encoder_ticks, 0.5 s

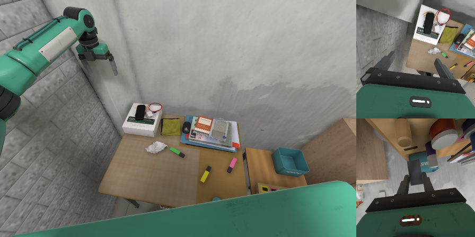R joints 24 88 -121 98 -66 -68 -7, 198 -666 120, 79 -29 -54, 35 94 1, 35. L joints 87 26 -75 56 79 -100 17, 772 246 474, 1 1 -100, -20 -98 -1, 110. Torso joints 813. Base. Head -8 50. Camera 130 -13 859, 63 -9 -77, -15 -99 0
2324,3046,672,3163,1298,1278,1968,35,3042,2340,1198,2685,2950,909,2245,110,813,0,0,2048,1953,2621

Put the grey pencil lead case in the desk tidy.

2295,2991,659,3105,1288,1222,1991,26,3042,2340,1198,2685,2950,909,2245,110,813,0,0,2048,1953,2621
